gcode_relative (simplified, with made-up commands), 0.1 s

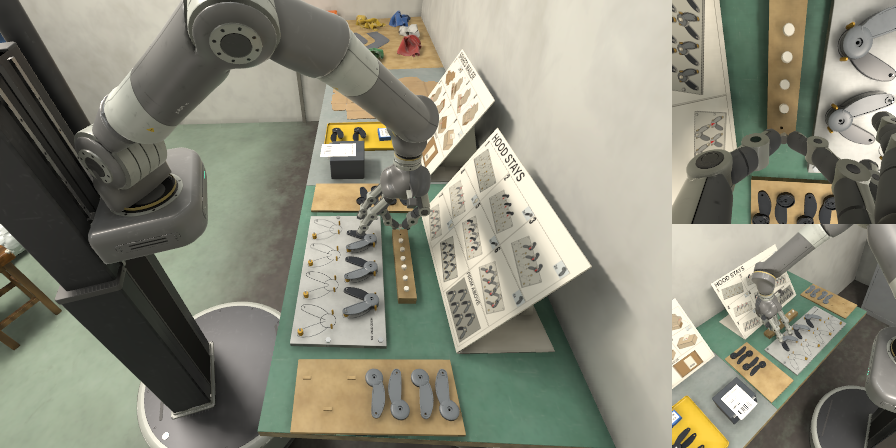R 610 -81 871, -1 0 -100, -95 32 1, 6, tips 0 -16 176, 30 101 173, 0 13 178, -30 101 173. Base. Camera 307 -674 1485, 16 71 -68, 96 -27 -6

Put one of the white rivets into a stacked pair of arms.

G91 G1 X-18.1 Y3.2 Z3.7 A0.0 B0.0 C0.0 S0.0
